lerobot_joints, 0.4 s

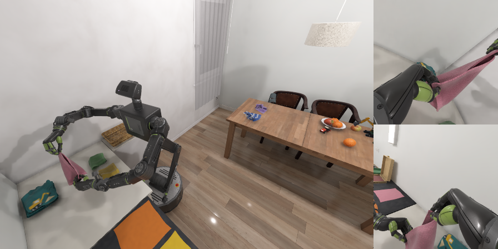R joints 79 71 -61 113 85 -42 31, 525 -213 1161, 29 48 -83, 86 25 44, 0, tips 16 41 124, 21 53 126, 3 49 126, -12 47 121, -28 49 109. L joints 70 18 -103 75 57 20 104, 523 -144 963, -26 -96 -8, -97 26 0, 0, tips 16 -44 122, 21 -58 125, 4 -56 124, -12 -55 122, -28 -57 110. Torso joints 436. Base. Camera 636 794 1774, -69 -43 -58, -50 86 -4
{"right_j1.pos": 78.5, "right_j2.pos": 70.7, "right_j3.pos": -60.9, "right_j4.pos": 112.6, "right_j5.pos": 85.3, "right_j6.pos": -41.7, "right_j7.pos": 30.5, "right_grip.pos": 0, "right_thumb_x.pos": 15.8, "right_thumb_y.pos": 40.6, "right_thumb_z.pos": 124.4, "right_index_x.pos": 21.0, "right_index_y.pos": 53.2, "right_index_z.pos": 126.2, "right_middle_x.pos": 2.8, "right_middle_y.pos": 48.7, "right_middle_z.pos": 125.7, "right_ring_x.pos": -12.3, "right_ring_y.pos": 46.9, "right_ring_z.pos": 121.4, "right_little_x.pos": -28.1, "right_little_y.pos": 48.8, "right_little_z.pos": 109.5, "left_j1.pos": 70.2, "left_j2.pos": 18.2, "left_j3.pos": -103.3, "left_j4.pos": 74.8, "left_j5.pos": 57.4, "left_j6.pos": 20.4, "left_j7.pos": 103.7, "left_grip.pos": 0, "left_thumb_x.pos": 16.0, "left_thumb_y.pos": -43.6, "left_thumb_z.pos": 122.1, "left_index_x.pos": 21.1, "left_index_y.pos": -58.1, "left_index_z.pos": 124.8, "left_middle_x.pos": 4.2, "left_middle_y.pos": -56.4, "left_middle_z.pos": 123.7, "left_ring_x.pos": -12.5, "left_ring_y.pos": -54.6, "left_ring_z.pos": 121.9, "left_little_x.pos": -27.9, "left_little_y.pos": -56.9, "left_little_z.pos": 109.6, "t1.pos": 435.9, "forward.pos": 0.0, "left.pos": 0.0, "turn_left.pos": 0.0}

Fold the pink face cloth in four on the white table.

{"right_j1.pos": 78.5, "right_j2.pos": 70.7, "right_j3.pos": -60.9, "right_j4.pos": 112.6, "right_j5.pos": 85.3, "right_j6.pos": -41.7, "right_j7.pos": 30.5, "right_grip.pos": 0, "right_thumb_x.pos": 17.3, "right_thumb_y.pos": 62.2, "right_thumb_z.pos": 115.3, "right_index_x.pos": 19.7, "right_index_y.pos": 38.8, "right_index_z.pos": 120.1, "right_middle_x.pos": 4.2, "right_middle_y.pos": 41.8, "right_middle_z.pos": 121.6, "right_ring_x.pos": -12.2, "right_ring_y.pos": 46.5, "right_ring_z.pos": 121.1, "right_little_x.pos": -27.6, "right_little_y.pos": 49.6, "right_little_z.pos": 109.5, "left_j1.pos": 70.2, "left_j2.pos": 18.2, "left_j3.pos": -103.3, "left_j4.pos": 74.8, "left_j5.pos": 57.4, "left_j6.pos": 20.4, "left_j7.pos": 103.7, "left_grip.pos": 0, "left_thumb_x.pos": 17.0, "left_thumb_y.pos": -58.6, "left_thumb_z.pos": 116.2, "left_index_x.pos": 20.7, "left_index_y.pos": -47.0, "left_index_z.pos": 121.1, "left_middle_x.pos": 4.6, "left_middle_y.pos": -53.1, "left_middle_z.pos": 122.8, "left_ring_x.pos": -12.5, "left_ring_y.pos": -53.2, "left_ring_z.pos": 121.8, "left_little_x.pos": -28.0, "left_little_y.pos": -55.4, "left_little_z.pos": 109.6, "t1.pos": 436.0, "forward.pos": 0.1, "left.pos": 0.0, "turn_left.pos": 0.0}
